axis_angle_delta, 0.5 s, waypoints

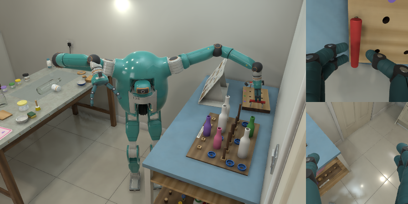R 532 -201 349, 72 27 -65, 35 -94 0, 126, tips 0 -75 146, 12 74 147, -12 74 147. L 178 810 104, 7 19 -98, -93 36 1, 29, tips 0 24 145, 12 -23 146, -12 -23 146. Base. Camera 1723 -23 1037, -86 5 -51, 7 100 -1

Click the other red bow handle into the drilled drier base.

right position: 0.0 0.0 0.1; rotation: 0.65 0.12 0.75 0.8; thumb: 0.0 0.0 0.0; index: 0.0 0.0 0.0; middle: 0.0 0.0 0.0
left position: 0.0 0.0 0.0; rotation: 0.74 -0.67 0.05 0.7; gripper: 1.1; thumb: 0.0 -1.0 0.0; index: 0.0 0.9 0.0; middle: 0.0 1.0 0.0
